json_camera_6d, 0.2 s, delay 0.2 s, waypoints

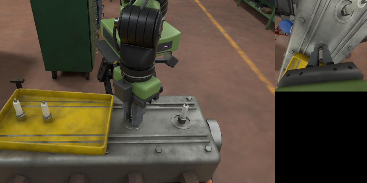R -11 59 530, -7 78 62, 69 49 -53, 18. Camera 398, 7 -77 -63
{"arm": {"position": [-0.011, 0.059, 0.530], "rotation": [0.719, -0.394, 0.572, 0.691, 0.490, -0.532], "gripper": 0.018}}

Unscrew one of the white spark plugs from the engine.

{"arm": {"position": [-0.010, 0.058, 0.531], "rotation": [-0.070, -0.632, 0.772, 0.995, 0.012, 0.100], "gripper": 0.000}}
